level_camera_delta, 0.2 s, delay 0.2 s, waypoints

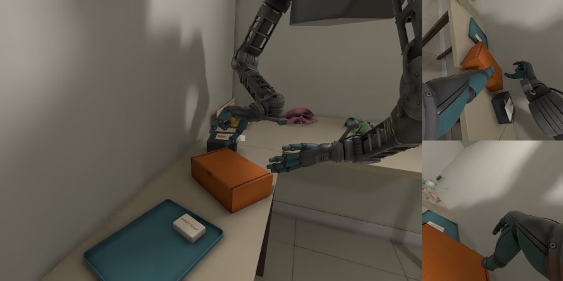R 30 272 661, -63 73 -27, -64 -69 -34, 40, tips 15 8 124, 15 84 125, 6 43 74, -10 40 66. L 248 311 692, -59 0 81, 76 -35 56, 30, tips 55 -104 74, 27 -144 97, 4 -153 102, -18 -145 97. Base. Camera 419, 0 40 92, 100 0 0

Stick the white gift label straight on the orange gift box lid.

R563512572495538522484t500509500i500489500m500500501r500500501 L499500500500500500501t501500500i500501500m500500500r500500500 B500501500
